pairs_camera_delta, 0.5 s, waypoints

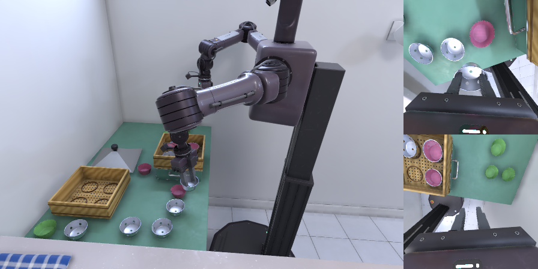R 9 -181 1240, -4 88 47, -20 -47 86, 25. L -49 188 888, 17 92 34, 55 -38 74, 40. Base. Camera 715, 3 -88 -47

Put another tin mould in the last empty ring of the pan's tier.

R: position x=+0 y=+0 z=+1 rotation rx=-0.1 ry=+0.0 rz=+0.0 | L: position x=-1 y=-103 z=+71 rotation rx=+0.1 ry=+0.0 rz=-0.1 grip=+2 | base forward=+0 left=+0 turn_left=+0.0
